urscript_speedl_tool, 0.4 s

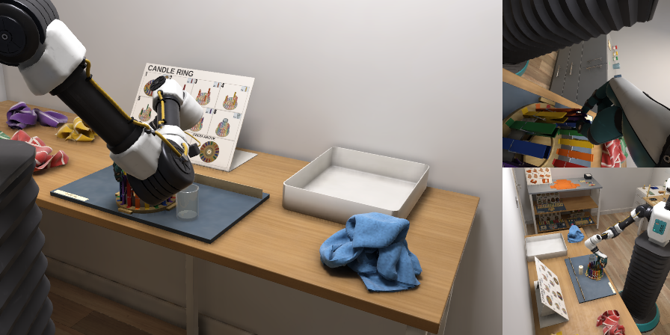R -292 489 1196, -38 85 35, -76 -7 -64, 4, tips 16 33 123, 17 60 125, 6 45 63, -10 43 56, -22 41 51. Base. Camera 586, 1 36 93, 100 -3 0

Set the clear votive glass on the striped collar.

speedl(in_tool([-0.006, -0.001, -0.009, 0.00, 0.00, 0.00]), a=5)
rq_move(222)
set_thumb([-0.003, -0.005, 0.002])
set_index([-0.003, 0.004, 0.002])
set_middle([0.000, -0.003, 0.017])
set_ring([0.000, -0.002, 0.015])
set_little([0.001, -0.004, 0.017])
set_base([0.000, 0.000, 0.000])
